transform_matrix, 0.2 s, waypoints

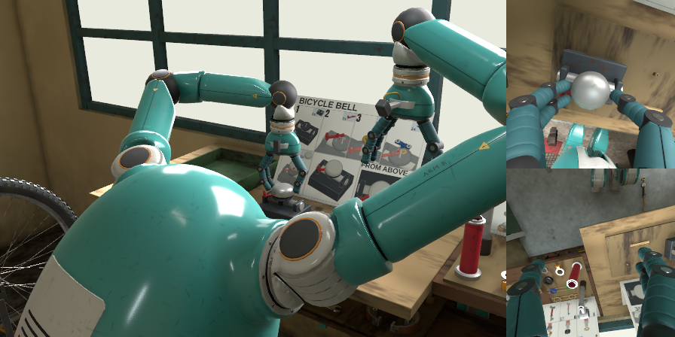R 405 -172 281, 0 0 -100, 0 100 0, 126, tips 0 -75 146, 12 74 147, -12 74 147. L 485 213 105, -1 0 -100, 36 -93 0, 56, tips 0 37 146, 12 -36 147, -12 -36 147. Base. Camera -365 -621 603, 63 70 -35, 74 -68 -3
right matrix: -1.000 0.001 0.000 0.405 0.001 1.000 0.000 -0.172 0.000 0.000 -1.000 0.281; gripper: 0.126; thumb: 0.000 -0.075 0.146; index: 0.012 0.074 0.147; middle: -0.012 0.074 0.147
left matrix: 0.931 0.365 -0.006 0.485 0.365 -0.931 -0.001 0.213 -0.006 -0.001 -1.000 0.105; gripper: 0.056; thumb: 0.000 0.037 0.146; index: 0.012 -0.036 0.147; middle: -0.012 -0.036 0.147
base: 0.000 0.000 0.000

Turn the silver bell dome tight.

right matrix: -1.000 0.001 0.000 0.405 0.001 1.000 0.000 -0.172 0.000 0.000 -1.000 0.282
left matrix: 0.644 0.765 -0.005 0.485 0.765 -0.644 -0.003 0.213 -0.006 -0.001 -1.000 0.104; gripper: 0.057; thumb: 0.000 0.038 0.146
